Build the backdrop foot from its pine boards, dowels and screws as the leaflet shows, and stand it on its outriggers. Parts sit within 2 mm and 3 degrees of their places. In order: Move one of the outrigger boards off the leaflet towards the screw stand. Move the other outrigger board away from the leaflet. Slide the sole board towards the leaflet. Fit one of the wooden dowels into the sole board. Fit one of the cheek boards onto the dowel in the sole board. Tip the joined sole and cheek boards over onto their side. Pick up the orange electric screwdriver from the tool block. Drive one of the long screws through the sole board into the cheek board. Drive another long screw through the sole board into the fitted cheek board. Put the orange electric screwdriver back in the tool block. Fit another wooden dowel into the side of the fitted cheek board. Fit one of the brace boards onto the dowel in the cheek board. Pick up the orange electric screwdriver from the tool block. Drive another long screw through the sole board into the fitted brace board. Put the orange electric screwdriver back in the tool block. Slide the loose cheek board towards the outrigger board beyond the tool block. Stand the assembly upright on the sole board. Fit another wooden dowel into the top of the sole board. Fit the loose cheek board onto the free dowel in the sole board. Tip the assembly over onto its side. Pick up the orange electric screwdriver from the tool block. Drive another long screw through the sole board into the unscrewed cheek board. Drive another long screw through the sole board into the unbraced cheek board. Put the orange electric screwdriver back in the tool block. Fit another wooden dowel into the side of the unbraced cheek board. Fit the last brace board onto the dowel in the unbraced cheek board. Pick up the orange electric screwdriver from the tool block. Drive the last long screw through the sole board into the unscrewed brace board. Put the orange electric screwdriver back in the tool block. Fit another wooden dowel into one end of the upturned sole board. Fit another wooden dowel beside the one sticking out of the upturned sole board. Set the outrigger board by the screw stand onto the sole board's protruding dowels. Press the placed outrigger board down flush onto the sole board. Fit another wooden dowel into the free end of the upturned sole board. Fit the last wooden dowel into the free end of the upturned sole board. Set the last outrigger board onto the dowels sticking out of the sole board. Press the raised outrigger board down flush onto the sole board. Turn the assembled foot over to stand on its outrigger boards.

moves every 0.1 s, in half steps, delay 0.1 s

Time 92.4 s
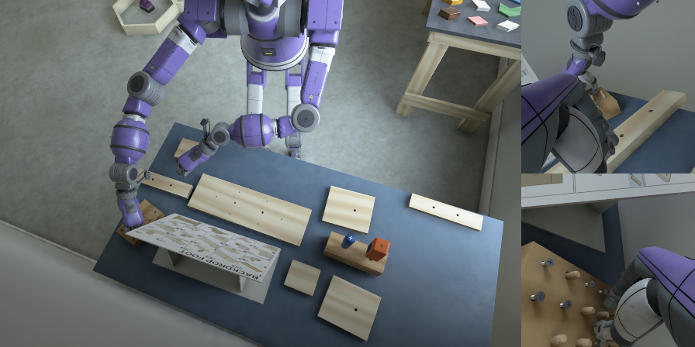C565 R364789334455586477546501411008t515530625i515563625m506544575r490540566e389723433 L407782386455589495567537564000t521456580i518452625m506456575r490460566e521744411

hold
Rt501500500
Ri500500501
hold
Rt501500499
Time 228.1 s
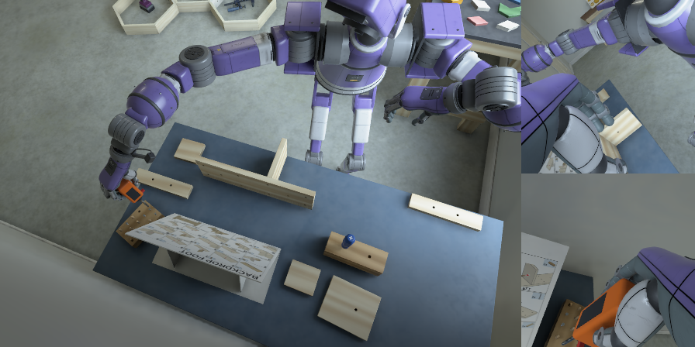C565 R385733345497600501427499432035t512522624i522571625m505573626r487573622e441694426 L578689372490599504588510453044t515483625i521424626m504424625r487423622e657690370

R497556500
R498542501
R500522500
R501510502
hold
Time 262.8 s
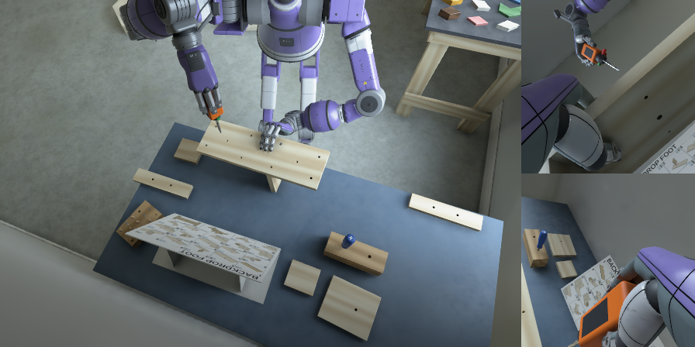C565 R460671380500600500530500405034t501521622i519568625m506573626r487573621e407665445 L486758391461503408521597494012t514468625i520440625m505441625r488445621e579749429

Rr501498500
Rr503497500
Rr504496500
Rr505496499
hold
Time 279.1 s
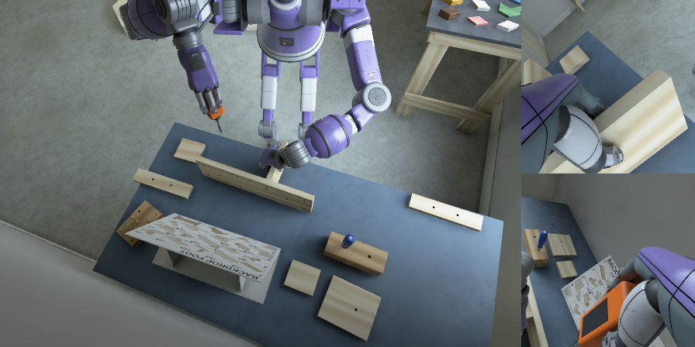C565 R460671380500600500530500405034t501521622i519568625m506573626r487573621e407665445 L494777382507600497587492451015t515470624i521440626m504441625r488443621e570723409

hold
Lt500480494i500512496m500503499
Lt500483495i500510497
Lt500494499i500503499m500501500r500501500
Lt500501500i499500500m500499500r500499500
Lt500502500i499499500
Lt500502500i500498500m500498500r500498500
Lt500502500i500497500m500497500r500497500
Lt500505500i500493500m500492500r500492500
Lt500509500i500489500m500488500r500485500
Lt500510500i500488500m500487500r500484501
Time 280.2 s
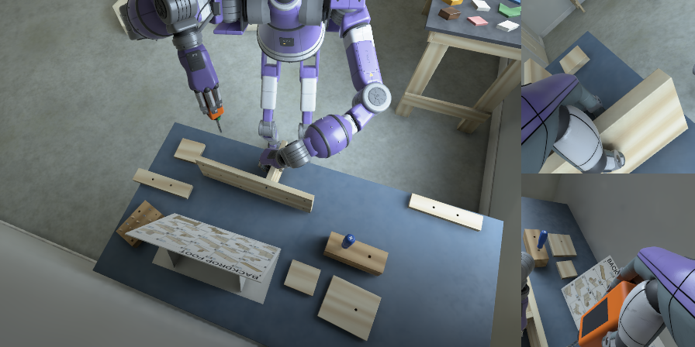C565 R460671380500600500530500405034t501521622i519568625m506573626r487573621e407665445 L494776382507600497587492451030t515477625i520432626m504432625r487434621e570723409

Lt500506500
hold
Lr500499500
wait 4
L500498500
L500492500
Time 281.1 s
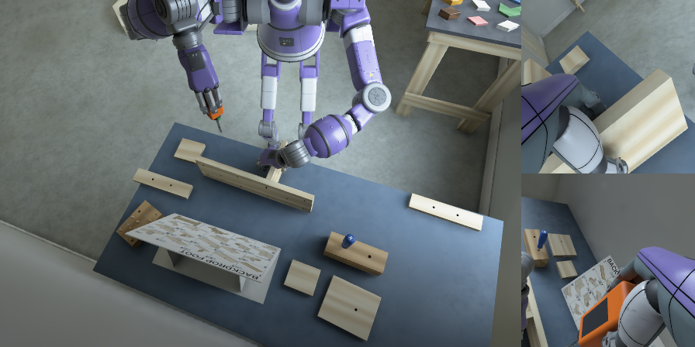C565 R460671380500600500530500405034t501521622i519568625m506573626r487573621e407665445 L494776382507600497587492451045t515483625i521424626m504424625r487423622e570723409

L498482501
L498464501
L497448502
L494438502e504468489
L495436504e501466489
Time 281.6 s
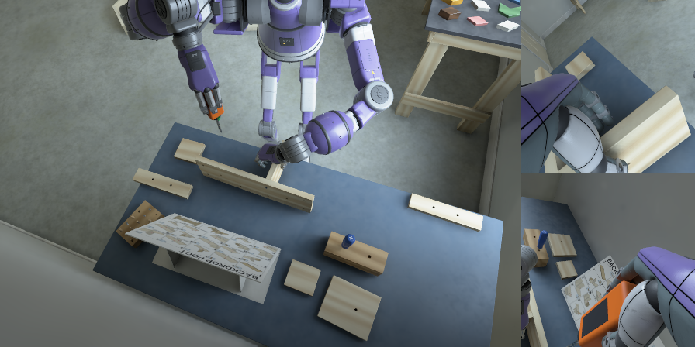C565 R460671380500600500530500405034t501521622i519568625m506573626r487573621e407665445 L493765382507600496587492451045t515483625i521424626m504424625r487423622e571718408

L497450502e502472493
L498468501e499484496
L500488500
hold
hold
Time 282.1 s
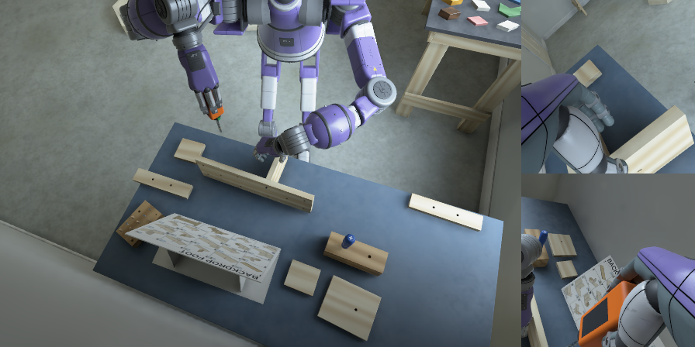C565 R460671380500600500530500405034t501521622i519568625m506573626r487573621e407665445 L493758383507600497587492451045t515483625i521424626m504424625r487423622e571714406

hold
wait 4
L496496498498492501500
L494490495500482503500
L490482490500470503500
L483476485498458501500
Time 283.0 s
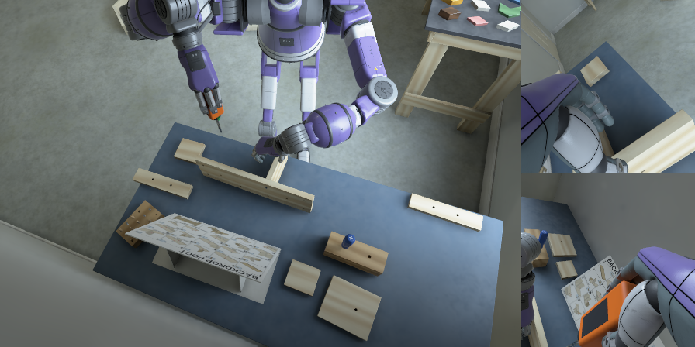C565 R460671380500600500530500405034t501521622i519568625m506573626r487573621e407665445 L491756382506600497591493459045t515483625i521424626m504424625r487423622e572714407

L479474483500450503500
L479476483500448503500
L479484483498448504500
L479490483498448504500e507486500
L481496482500448503500
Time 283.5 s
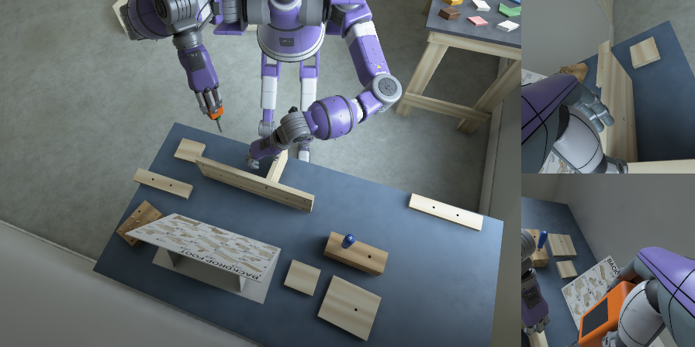C565 R460671381500600500530500405034t501521622i519568625m506573626r487573621e407665445 L486751377505600499600495506045t515483625i521424626m504424625r487423622e574712407

L481500482500446503500
L479502483500448503500
L479502483498448504500
L478510484498448504500
L481520485500448503500
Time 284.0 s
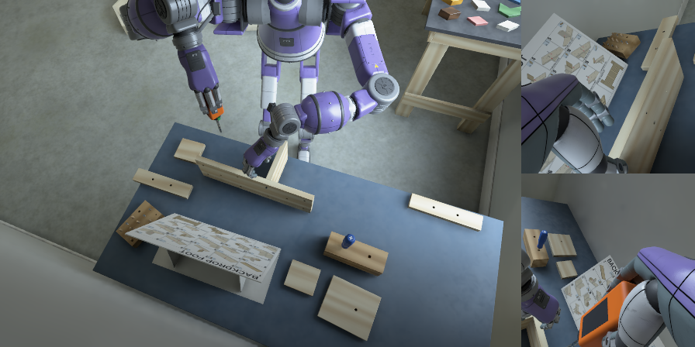C565 R460671380500600500530500405034t501521622i519568625m506573626r487573621e407665445 L480751372502600500585498553045t515483625i521424626m504424625r487423622e572710406

L481528485500450503500
L483532485498454501500e468514497
L487526490498464501500e473510498
L491514495498478501500
L496508498498490501500
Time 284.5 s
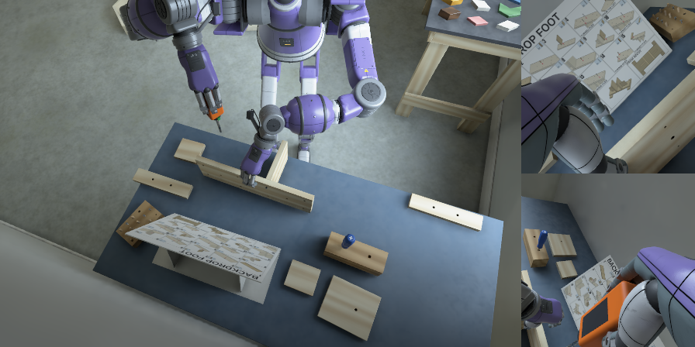C565 R460671380500600500530500405034t501521622i519568625m506573626r487573621e407665445 L476758368501600500557500582045t515483625i521424626m504424625r487423622e564714405

hold
L500500500
L500500500500500500500
hold
L500508500
L500520500
L500538500
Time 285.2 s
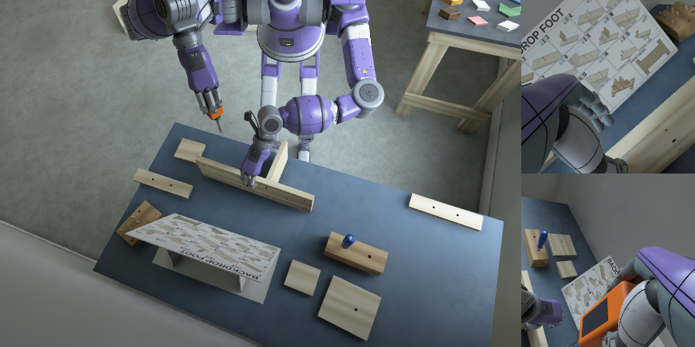C565 R460671381500600500530500405034t501521622i519568625m506573626r487573621e407665445 L475760368500600500555500584045t515483625i521424626m504424625r487423622e563716406

L500552500
L500560500
L500558500
L501552502e498520507
L501540502
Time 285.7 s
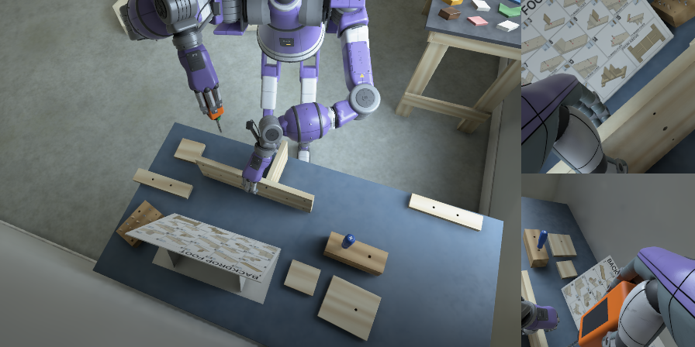C565 R460671380500600500530500405034t501521622i519568625m506573626r487573621e407665445 L475773368500600500555500584045t515483625i521424626m504424625r487423622e562722408

L500528500
L500518500
hold
hold
hold
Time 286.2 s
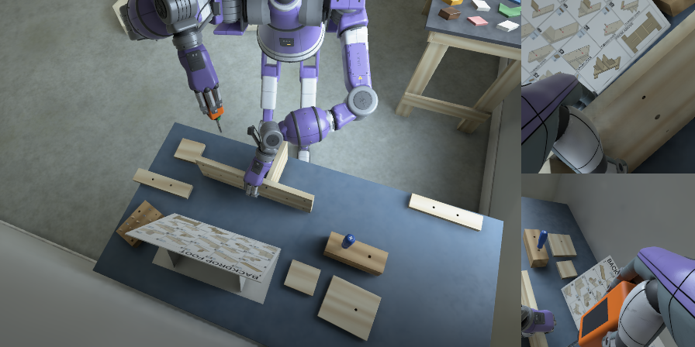C565 R460671381500600500530500405034t501521622i519568625m506573626r487573621e407665445 L475780368500600500555500584045t515483625i521424626m504424625r487423622e562725409

hold
Lt500496500i500505500m500503500r500503500
Lt500494500i500507500m500505500r500506500
Lt500494500i500507500m500505500
Lt500494500i500508500m500505500r500506500
Lt500494500i500508500m500505500r500506500
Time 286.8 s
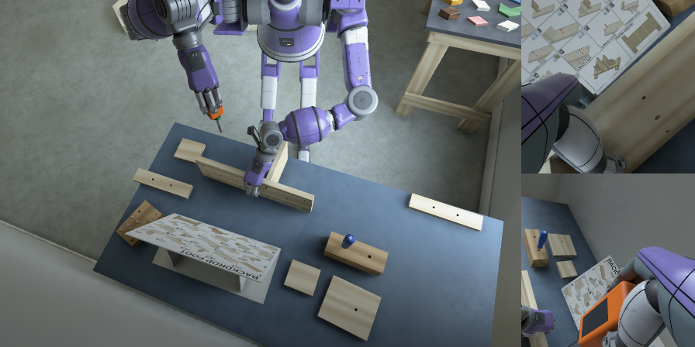C565 R460671381500600500530500405034t501521622i519568625m506573626r487573621e407665445 L475780368500600500555500584033t515478625i521431626m504429625r487429622e562725409

Lt500494500i500508500m500505500r500506500
Lt500494500i500508500m500505500r500506500
Lt500494500i500502499m500505500r500506500
Lt500494500m500505500r500506500
Lt500499499m500505500r500506500
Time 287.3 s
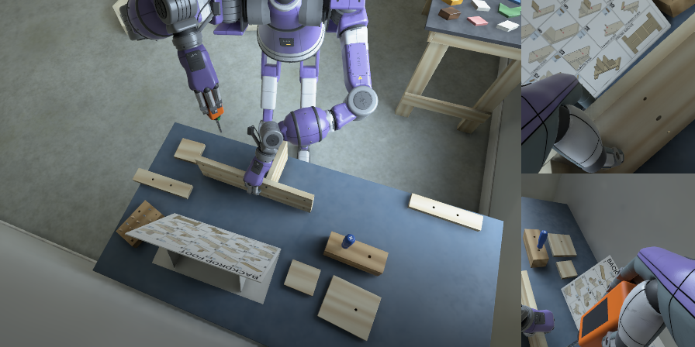C565 R460671380500600500530500405034t501521622i519568625m506573626r487573621e407665445 L475780368500600500555500584018t515470625i521437626m504436626r487438622e562725408

Lm500505500r500506500
Lm500506500r500506500
Lt500486497i500507498m500502499r500501500
Lt503465486i500518493m500507496
Lt507450471i499527487m501512492
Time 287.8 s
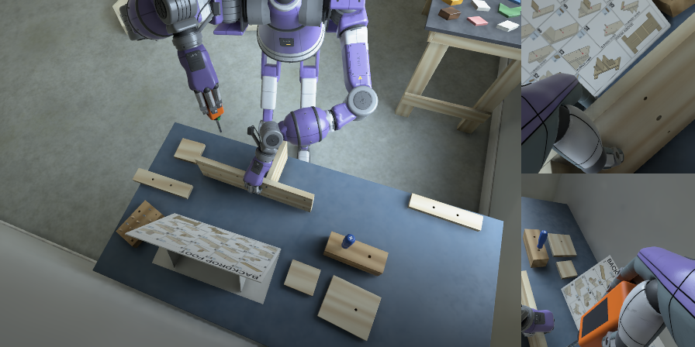C565 R460671380500600500530500405034t501521622i519568625m506573626r487573621e407665445 L475780368500600500555500584015t516469625i521438625m504441626r487444622e562725409

Lt508448466i498531484m501515491r501504498
Lt507449467m501516492r501509496
Lt506450467i498532484r501511495
hold
Lr502509496
Lr502507497
hold
Lr501509496
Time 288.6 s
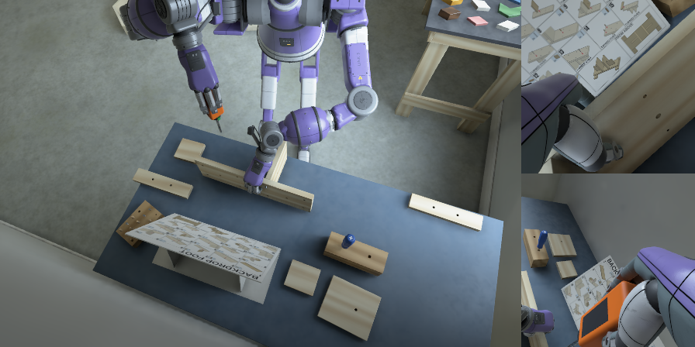C565 R460671381500600500530500405034t501521622i519568625m506573626r487573621e407665445 L475780368500600500555500584012t517466624i521438625m505441625r488444622e562725409

L500494500
L500484500
L501464502497500502500
L501444504491500505500
L502434506480500507500
L503428510469500512500m500514492r501505498e531486501
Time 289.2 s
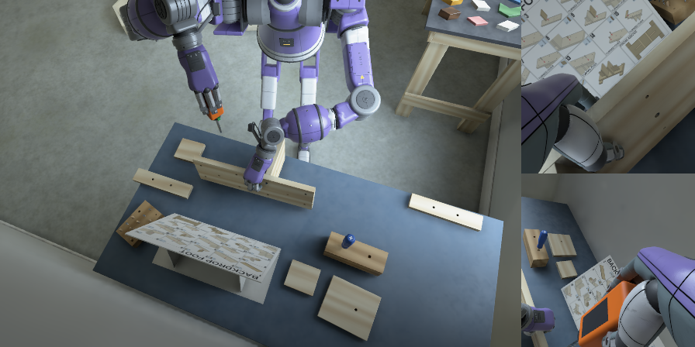C565 R460671380500600500530500405034t501521622i519568625m506573626r487573621e407665445 L475774368498600496555504584012t518467624i521438625m505442625r487446621e564723408

L507432515461498515500e536496505
L507444520459500516500e534512512
L509458521459500516500e532524516
L509462521456500519500e527528519
L511470524455500517500e526536523
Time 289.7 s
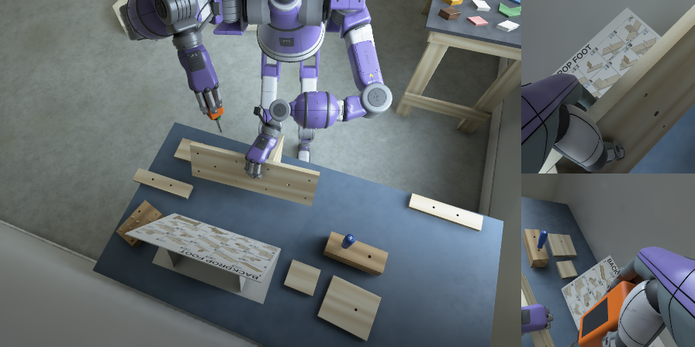C565 R460671380500600500530500405034t501521622i519568625m506573626r487573621e407665445 L477757371483589458550545574012t518467624i521439625m505442624r488447621e575727412

L511472524455500517500e522538526
L512478526456500519500t503449466m500513493r500503499e519540528
L512484529453500518500e517542532
L512492529455500517500e513542533
L512498531453500518500r501501499e508542534
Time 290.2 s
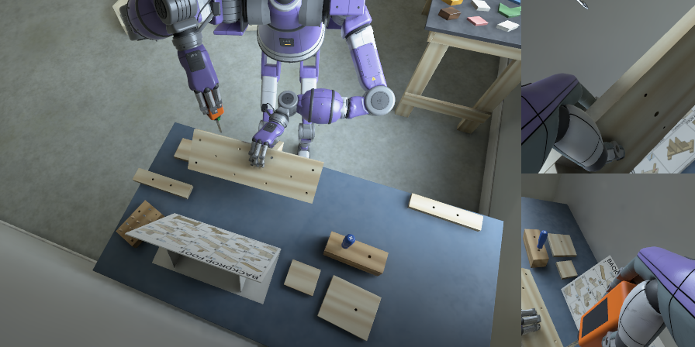C565 R460671380500600500530500405034t501521622i519568625m506573626r487573621e407665445 L479752376470563428540576551012t518467624i521439625m504443624r487447621e579736418

L513502533453500518500e503538530
L516506538453500518500t503449467m501513494r501503499e500536530
L516510541456500519500r501506497e495532526
L517516542458500517500e488530524
L514516537463500514500e486526518
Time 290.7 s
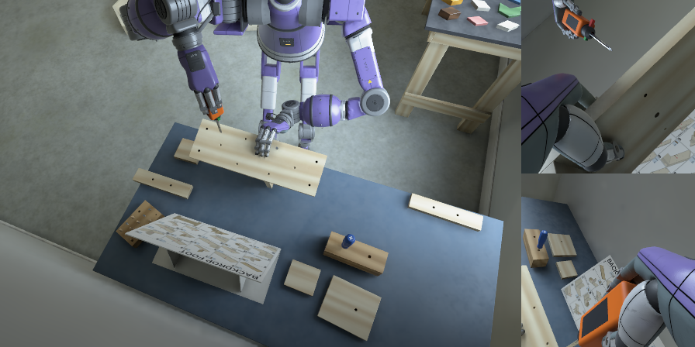C565 R460671380500600500530500405034t501521622i519568625m506573626r487573621e407665445 L483753386462518409522597510012t518467624i521439625m504443625r488446621e580748428

L509512528472500509500e487518513
L505504516485500507500t502449466i499531483r500504498e491508505
hold
hold
hold
